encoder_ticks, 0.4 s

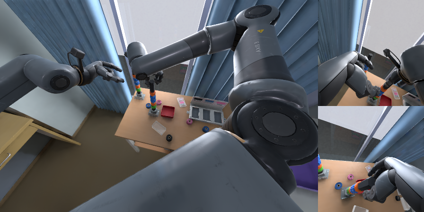R joints 88 68 -93 122 76 -95 151, 529 -205 334, 0 15 -99, 21 -97 -14, 42, tips 16 17 124, 26 76 125, 6 76 124, -13 40 66. L joints 62 62 -54 110 -102 41 -102, 523 -48 454, -12 -77 -63, -99 7 10, 33, tips 17 -12 124, 27 -80 125, 6 -44 75, -13 -40 67. Torso joints 783. Base. Head -27 56. Camera 113 -33 765, 50 -26 -83, -46 -89 0
3051,2819,988,3436,2914,972,3764,42,16,17,124,26,76,125,6,76,124,-13,40,66,2754,2757,1439,3304,888,2516,891,33,17,-12,124,27,-80,125,6,-44,75,-13,-40,67,783,0,0,2048,1736,2686

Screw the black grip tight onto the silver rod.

3047,2895,955,3502,2789,1101,3493,41,17,17,124,26,76,125,6,76,124,-13,40,66,2754,2757,1438,3305,887,2516,892,34,17,-12,124,27,-80,125,6,-44,74,-13,-40,67,783,0,0,2048,1738,2686
